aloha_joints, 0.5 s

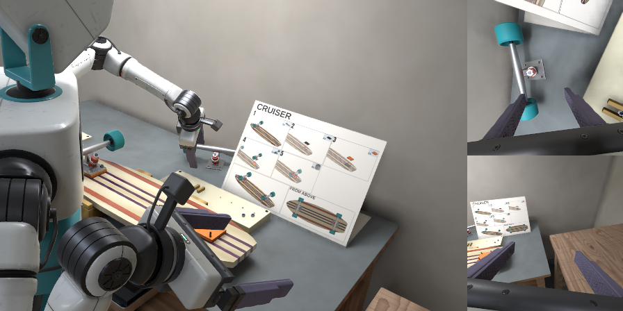R joints -7 46 64 141 -83 90 11, 365 -339 334, 81 41 -43, 36 -91 -19, 128. L joints 103 66 -122 103 -123 76 17, 499 490 73, 26 47 -84, -40 -74 -54, 82. Torso joints 390. Base. Camera 151 -827 748, 30 84 -44, 95 -30 8
[1.797, 1.143, -2.129, 1.799, -2.143, 1.332, 0.305, 0.64, -0.129, 0.805, 1.119, 2.465, -1.456, 1.573, 0.184, 1.00, 0.390, 0.000, 0.000, 0.000]

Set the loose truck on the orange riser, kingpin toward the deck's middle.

[1.791, 1.119, -2.108, 1.683, -2.091, 1.296, 0.221, 0.33, -0.129, 0.805, 1.119, 2.465, -1.456, 1.573, 0.184, 1.00, 0.390, 0.000, 0.000, 0.000]
